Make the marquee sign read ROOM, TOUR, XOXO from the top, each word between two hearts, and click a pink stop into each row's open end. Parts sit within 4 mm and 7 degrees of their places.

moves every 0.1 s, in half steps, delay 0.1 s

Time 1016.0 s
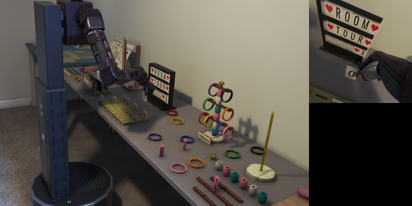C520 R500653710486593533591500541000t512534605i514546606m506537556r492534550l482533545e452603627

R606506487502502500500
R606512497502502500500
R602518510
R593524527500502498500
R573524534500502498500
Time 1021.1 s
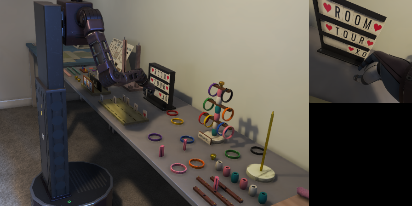C520 R496656716488593535593497537007t513525605i513553605m505536562r491534555l482533550e450607632

R386500534
R388500534498498500500
R386498534498496502500
R386498534498496502500
R386498534
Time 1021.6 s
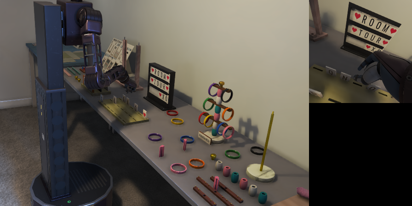C520 R467656725487593534592498539007t513525605i513553605m505536562r491534555l482533550e431614636

R388500534498498500500
R388500534498498502500e422502524
R388502534498496502500e424498525
R393508531e425494523
R406516527e431492522
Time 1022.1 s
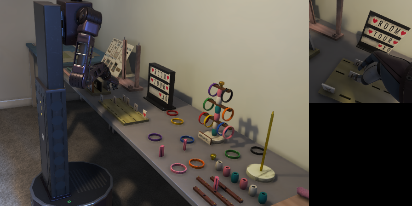C520 R439656733486594532591500541007t513525605i513553605m505536562r491534555l482533550e410615642

R433524520e454494516
R461528513498498500500
R484524507
R495514503
hold
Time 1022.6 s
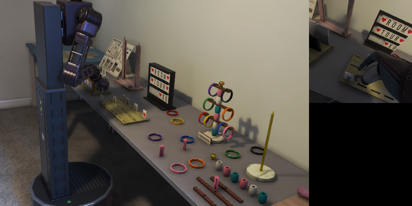C520 R426661736486594531591500542007t513525605i513553605m505536562r491534555l482533550e400614646

hold
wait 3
R504502503
R506502503
R504502503
hold
